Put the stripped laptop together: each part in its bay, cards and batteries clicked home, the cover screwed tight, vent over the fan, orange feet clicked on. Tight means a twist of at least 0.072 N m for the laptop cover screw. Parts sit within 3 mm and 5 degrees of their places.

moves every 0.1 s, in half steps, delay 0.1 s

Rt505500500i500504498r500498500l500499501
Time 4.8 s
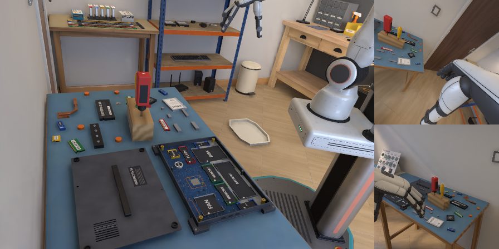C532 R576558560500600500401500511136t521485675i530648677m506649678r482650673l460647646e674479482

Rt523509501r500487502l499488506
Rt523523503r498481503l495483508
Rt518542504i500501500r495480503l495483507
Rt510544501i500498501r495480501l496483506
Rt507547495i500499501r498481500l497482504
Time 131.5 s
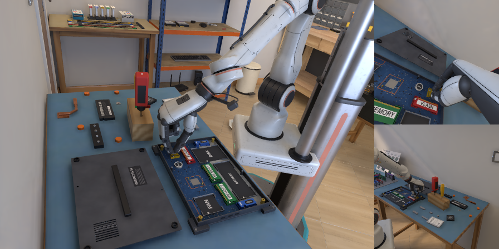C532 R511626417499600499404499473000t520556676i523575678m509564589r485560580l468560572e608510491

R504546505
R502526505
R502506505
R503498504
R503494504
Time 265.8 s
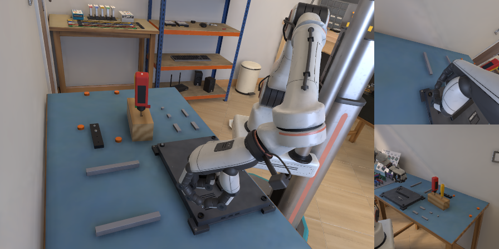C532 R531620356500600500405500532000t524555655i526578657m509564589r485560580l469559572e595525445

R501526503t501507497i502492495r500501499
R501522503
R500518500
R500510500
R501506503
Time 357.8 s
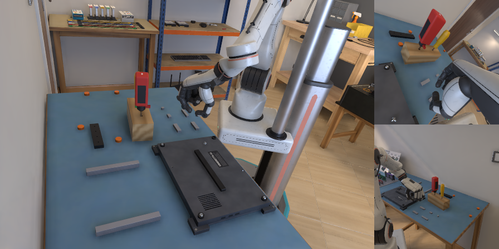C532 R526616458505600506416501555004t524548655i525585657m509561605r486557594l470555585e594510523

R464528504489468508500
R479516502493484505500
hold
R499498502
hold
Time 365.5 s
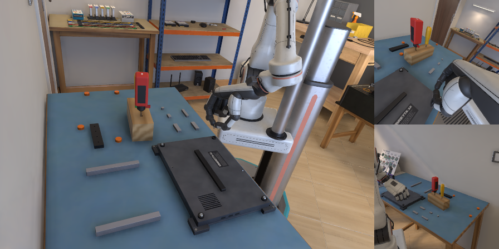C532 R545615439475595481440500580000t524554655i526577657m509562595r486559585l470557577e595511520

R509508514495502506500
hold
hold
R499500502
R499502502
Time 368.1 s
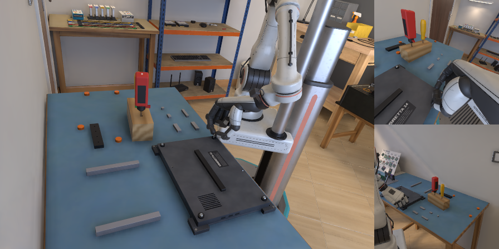C532 R547626441469592477442500581000t524554655i526577657m509562595r486559585l470557577e595511517

hold
hold
hold
hold
hold
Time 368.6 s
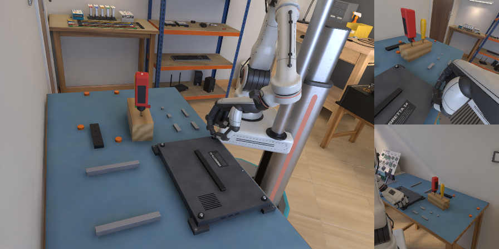C532 R547627441469592477442500581000t524554655i526577657m509562595r486559585l470557577e595511517

hold
hold
R499496502
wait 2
R502498501
hold
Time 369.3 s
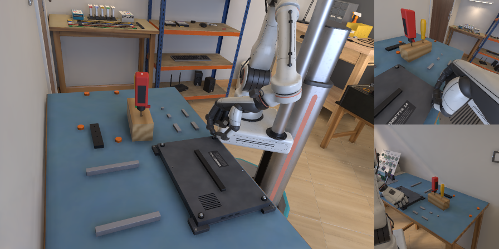C532 R546627441469592477442500581000t524554655i526577657m509562595r486559585l470557577e595511517

hold
hold
hold
R500502500
hold
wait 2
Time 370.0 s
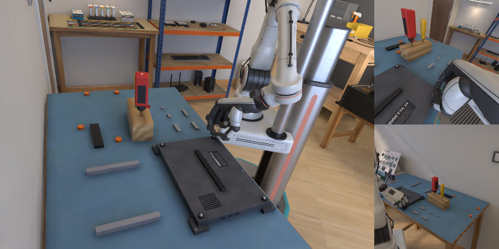C532 R547627441469592477442500581000t524555655i526577657m509562595r486559585l470557577e595511517

R501500503
R501502503
hold
R499500502
hold
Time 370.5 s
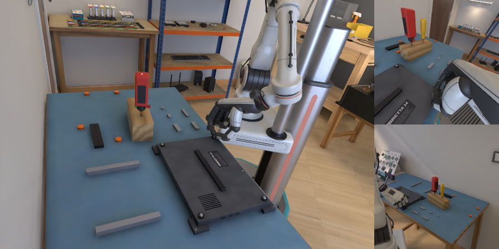C532 R547627441469592477442500581000t524555655i526577657m509562595r486559585l470557577e595511517

hold
hold
R499500502
hold
hold
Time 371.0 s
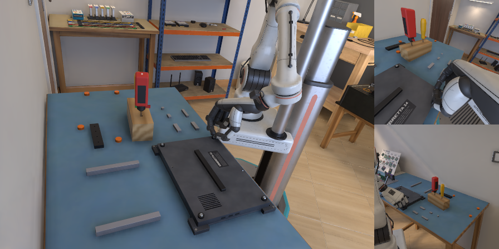C532 R547627441469592477442500581000t524555655i526577657m509562595r486559585l470557577e595511517

hold
R499500502
hold
R501502503
hold
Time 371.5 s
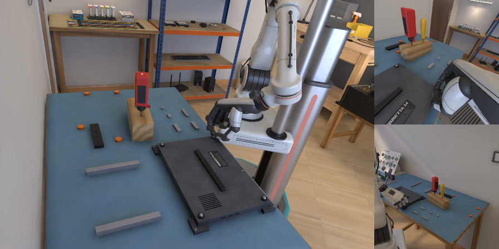C532 R547627441469592477442500581000t524555654i526577657m509562595r486559585l470557577e595511516

R499500502
hold
Rm500500501
Rt500501500i500499500
Rt500499500i500501500m500500499
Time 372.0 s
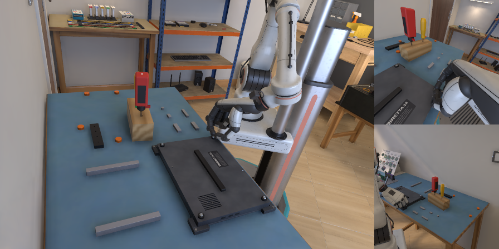C532 R547628441469592477442500581000t524555654i526577657m509562596r486559585l470557577e595511516

Rt500498500i500502500m500500499
Rt500497500i500503500
Rt500497500i499503500
Rt500494500i499506500m500500502r500500501l500500501
Rt500496500i499506500m500500503r500500503l500498503
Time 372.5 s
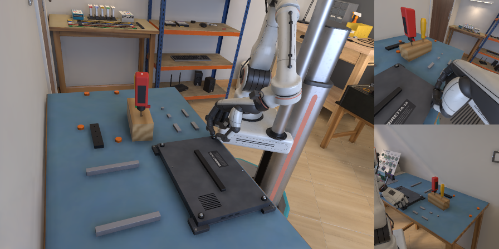C532 R547628441469592477442500581000t524552654i526580657m509562595r486559585l470557577e595511516

Rm499501505l501498504
Ri500501500m499502505r500500503l501498504
Rm499501505r500500503l501500502
Rm500500503l500500502
Rm500500503r499500503l500500502
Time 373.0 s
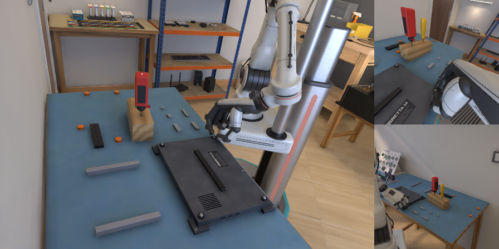C532 R547628441469592477442500581005t524548654i525586657m509563602r486559590l470555582e595511516

Rm500500502r499499502l500500502
R499496502m500500502r500499502l500501502
R499492502m500499502
R499490502r500499501
R501484503r500499501l501500500
R500478500501500498500
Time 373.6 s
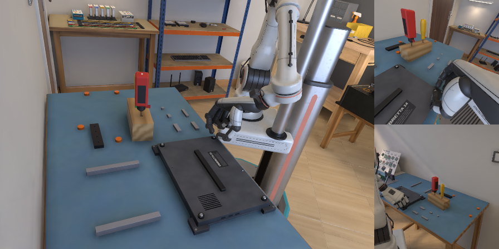C532 R547626441469592477442500581004t524548654i525586657m509562605r486558593l469556585e595511517

R498476499508500488500
R495478497516500477500
R493480496521500472500
R493482496522500471500
R493482496522500471500
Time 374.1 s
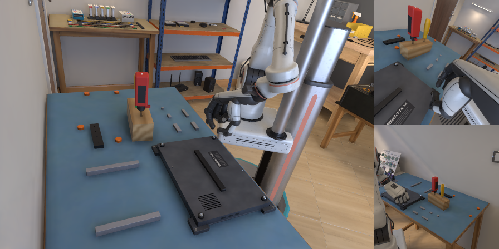C532 R547621441485598489442500581004t524548654i525586657m509562605r486557593l470556585e594511516

R493484496520500474500
R496490500513500484500
hold
hold
hold
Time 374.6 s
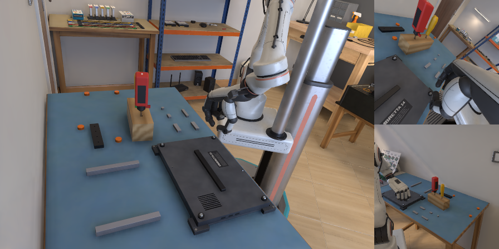C532 R547618441501600501442500581004t524548654i525586657m509562605r486557593l470556585e592512509

R492506512499500502500t500497501i499503500
R486512522t500494501i499505500
R485522526499500502500t500494500
R485526524
R490526515
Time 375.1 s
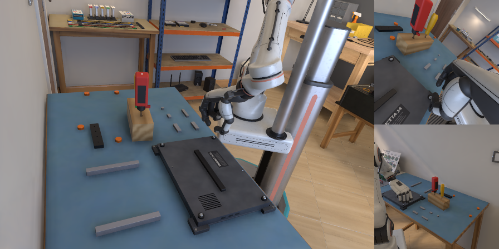C532 R544622445500600500442500581012t524543655i525590657m509562605r486557593l470556585e592512511

R497518505
R501512503
R501510503
R499508502
R500506500
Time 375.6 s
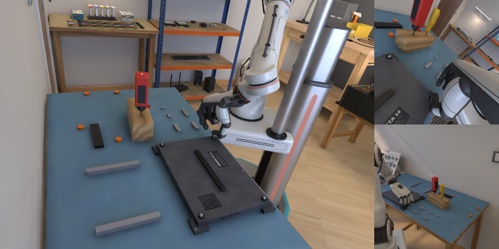C532 R543627446500600500442500581013t524542654i525590657m509562605r486557593l470556585e591512510

hold
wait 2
R499496502t500507500i501495499
R499492502
R501486503t500502500i500498500
R501478503t501504498i501496498m500500498r500500499l500500499
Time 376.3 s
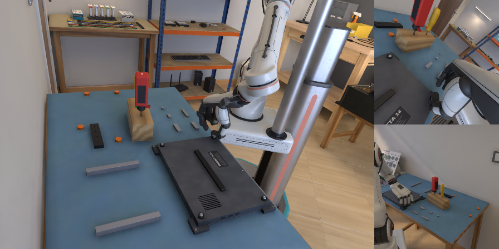C532 R543627446500600500442500581006t524547654i525587656m509562605r486557593l470556585e591512509

R499466502t500499500i500498500m500501500r500500501l501500500
R499456502t500501499i500497499m500501500r499500500l500500499
R501470503t501507497i501491496m500500497r500500497l500500497
R502488501t500501500i500499500m500500501r501500500l500500501
R500500500t501506498i501495498m500500498r500500498l501500499
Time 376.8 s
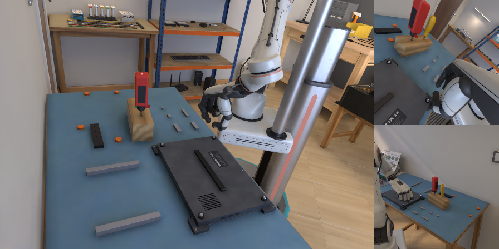C532 R543618446500600500442500581002t525549653i526583655m509562604r485557593l470556583e592511513

Rt499496503i499505503m500500503r500500502l501500502
Rl500500501
hold
Rt500497503i499504504m500500502
Rt500488512i498516515m499501513
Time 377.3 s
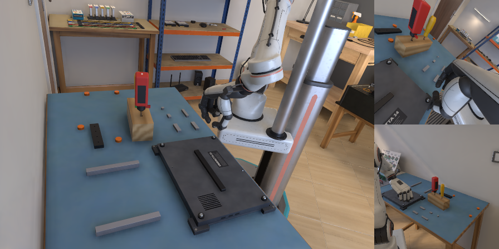C532 R543618446500600500442500581003t524549655i526584656m509562605r486557593l470555585e592512513

Rt499470521i501538522m497520548
Rt501451519i507554516m498558566
Rt499453510i505544506m499574556
Rt498465500i507521499m503567524
Ri504509498m503533503
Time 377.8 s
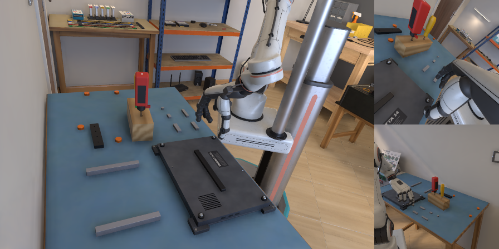C532 R543618446500600500442500581102t525502678i529639679m506611674r486557593l469555585e592512513

Rt498493498m502516499
hold
hold
R488482510500498500500t500505501i500491501m500491500
R476464517500494500500t500511501i500485501m500488500
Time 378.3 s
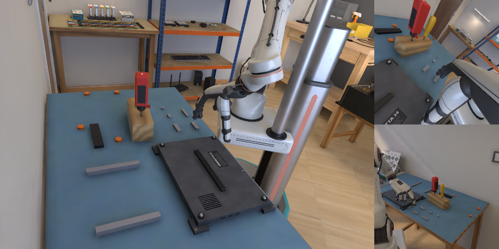C532 R543618446500600500442500581136t522485675i533648677m509649678r486557593l469555585e592512513

R466446523500486500500t500512501i500486501m500488500
R459436524500478500500t499513500i500488500m500489500
R454432524500472500500t499512500i500488500m500488500
R452432523499470502500t500512500i500489500m500488500
R455434522501468503500t500512500i501488500m500488500
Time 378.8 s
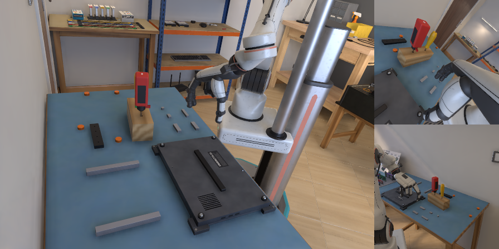C532 R534604451501600500430500571105t521502677i533627678m509630678r486557593l469555585e595510525

R457436518501468503500t500511500i501488500m500488500
R459440515501470503500t500511500i500488500m500488500
R457440514499468502500t500510500i500495500m500489500
R457442509499468502500t500509500i500496500m500495500
R456444507499468502500t500503500m500497500
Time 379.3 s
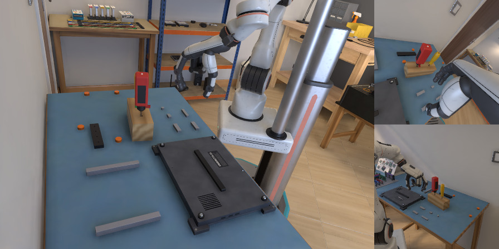C532 R522588456500600500412500547070t521519677i534610678m509612678r486557593l469555585e601511536

R454446501501468503500t500503500m500499500
R454446499499470502500t500504500i499497500m500496500r500500499l501500499
R451450491499470502500t500501500i499500500m500499500r500500501l501500500
R446454486499468502500
R441462479499468502500t500499500i500501500r500500501
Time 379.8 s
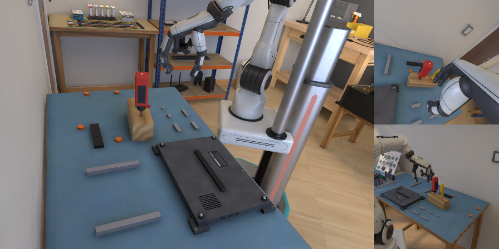C532 R509573456501600501402500519060t521526677i533607678m509607678r486557593l470555584e604511538

R435470473496468503500
R426482469496470503500
R422496471499472502500
R428510479499474502500
R438520486496480503500
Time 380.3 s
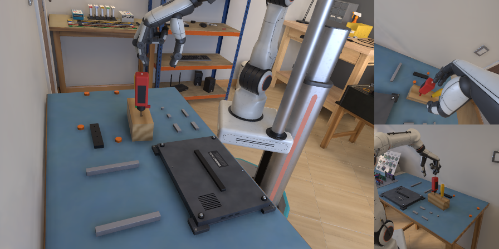C532 R491567449501600501401501489062t521525677i533608678m509608678r486557594l470555585e597510528

R457528491496488503500
R475532496496494503500
R492522498
hold
R502500501
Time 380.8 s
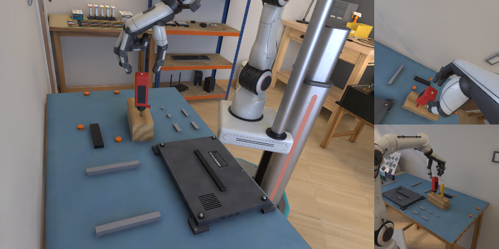C532 R480573446500600500402500478062t521525677i533608678m509608678r486557594l470555585e592511524

hold
R501502503t500503500i500497500m500497500
R501512503500504500500t500505500i500495500m500495500
R501524503500506500500t500505500i501495500m500495500
R501540503500508500500i500498500m500498500r500500499
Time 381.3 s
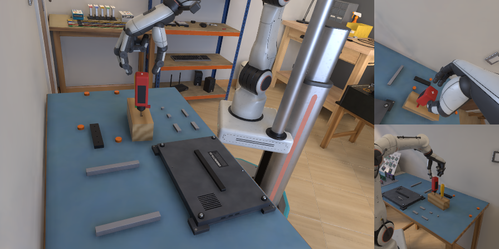C532 R480574446500600500402500479057t521527677i533605678m509605678r486557594l470555585e592511524

R502550505500510500500t501513498i500494499m500494499r500501497l500501497
R501560503500508500500t500502500i500498500m500499500r500500499l500500499
R501562503t501509498i500494499m500495499r500500498l500500498
R501564503t499495501i500502501m500502501r500500502l500499502
R501558503t499495500i500502500
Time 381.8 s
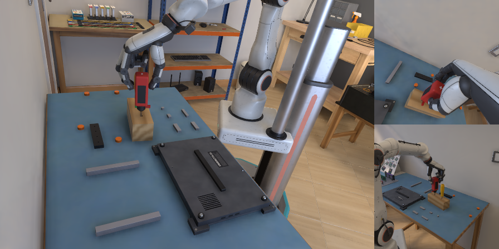C532 R480589446500600500401500486044t522534676i534600678m509600677r486557592l470556583e591511522

R501548503t499493501
R501534503t500497501
R501518503t501500500i500501500
Rt501502500
hold
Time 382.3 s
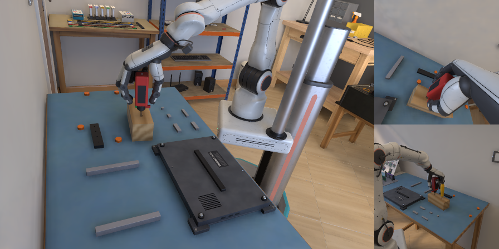C532 R480600447500600500401500485051t521529677i534602678m509602678r486557594l470555585e589511521

Rt500501500
hold
hold
R504498502
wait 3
Rt500505500i500496500m500494500
hold
